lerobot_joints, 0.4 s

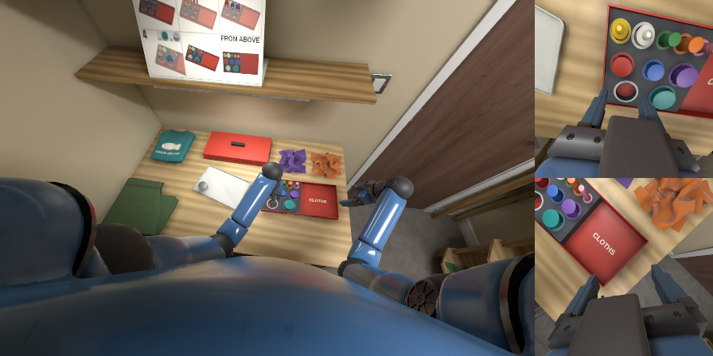R joints 26 6 105 26 -105 -74, 479 -308 128, 25 35 -91, 82 -57 0, 94. L joints -26 9 96 0 -104 26, 447 38 77, 0 -1 -100, 0 -100 1, 56. Torso joints 747. Base. Camera 97 10 856, 50 7 -86, 14 -99 0
{"right_j1.pos": 26.3, "right_j2.pos": 5.8, "right_j3.pos": 104.6, "right_j4.pos": 25.7, "right_j5.pos": -104.7, "right_j6.pos": -73.5, "right_grip.pos": 100, "left_j1.pos": -25.6, "left_j2.pos": 8.5, "left_j3.pos": 95.9, "left_j4.pos": 0.3, "left_j5.pos": -104.3, "left_j6.pos": 25.7, "left_grip.pos": 59, "t1.pos": 746.6, "forward.pos": 0.0, "left.pos": 0.0, "turn_left.pos": 0.0}

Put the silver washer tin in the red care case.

{"right_j1.pos": 26.3, "right_j2.pos": 5.8, "right_j3.pos": 104.6, "right_j4.pos": 25.6, "right_j5.pos": -104.7, "right_j6.pos": -73.5, "right_grip.pos": 100, "left_j1.pos": -13.5, "left_j2.pos": 5.4, "left_j3.pos": 99.7, "left_j4.pos": 0.1, "left_j5.pos": -105.1, "left_j6.pos": 13.6, "left_grip.pos": 59, "t1.pos": 746.6, "forward.pos": 0.0, "left.pos": 0.1, "turn_left.pos": 0.0}
